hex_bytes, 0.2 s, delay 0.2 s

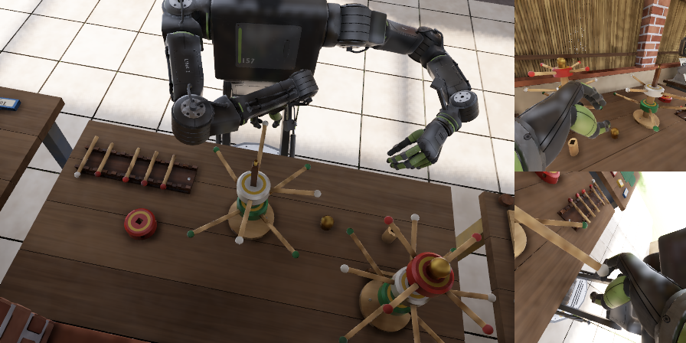R 74 901 721, 15 97 17, -97 12 20, 30, tips 15 24 125, 24 69 126, 7 69 125, -10 40 66, -22 39 59. L 394 811 552, -73 68 -10, 23 38 89, 30, tips 15 -24 125, 24 -69 126, 6 -69 125, -10 -40 66, -21 -39 60. Base. Camera 1073, 4 85 52, 100 -5 0

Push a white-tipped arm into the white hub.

8068408927AB7F2802AFA8008008008008008008008008008008008008008008008047FD803800800800AF5800800800800800800800800800800800800800800800800800800
